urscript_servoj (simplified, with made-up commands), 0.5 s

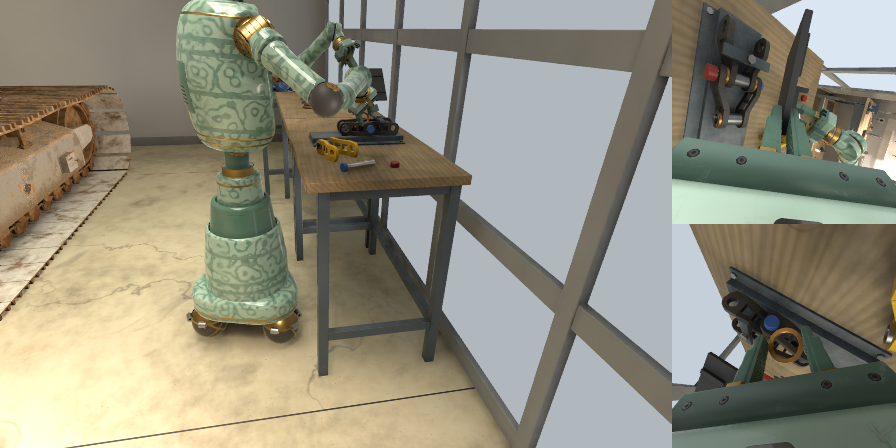R joints 38 56 -45 121 -137 66 105, 470 -177 978, 44 51 -74, -80 -14 -58, 43. L joints 60 18 -35 100 102 -104 84, 524 17 1126, 22 -69 -69, -16 -73 67, 8. Torso joints 374. Base. Camera -269 -1551 1281, 37 82 -44, 91 -41 2
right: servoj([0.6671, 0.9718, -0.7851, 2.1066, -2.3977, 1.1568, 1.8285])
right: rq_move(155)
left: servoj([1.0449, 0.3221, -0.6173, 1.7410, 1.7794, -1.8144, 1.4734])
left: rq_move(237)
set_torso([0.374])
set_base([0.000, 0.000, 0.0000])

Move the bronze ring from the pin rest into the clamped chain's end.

right: servoj([0.6392, 0.8759, -0.7735, 2.0690, -2.3389, 1.2328, 1.9804])
right: rq_move(178)
left: servoj([1.0357, 0.3236, -0.6094, 1.7472, 1.7749, -1.8049, 1.4651])
left: rq_move(254)
set_base([0.000, 0.000, 0.0001])
